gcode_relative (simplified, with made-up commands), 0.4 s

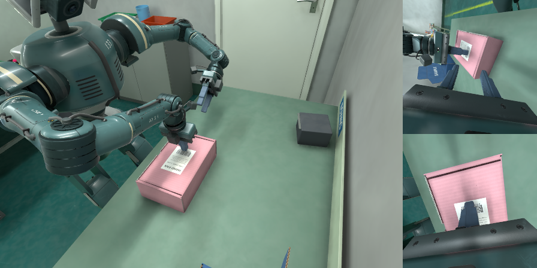R 367 27 102, 1 20 -98, 100 0 1, 0. L 366 188 172, 0 -86 -51, -1 51 -86, 50. Base. Camera 700 -461 676, -35 66 -66, 90 42 -6

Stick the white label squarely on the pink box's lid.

T1 G91 G1 X0.6 Y1.7 Z-5.1
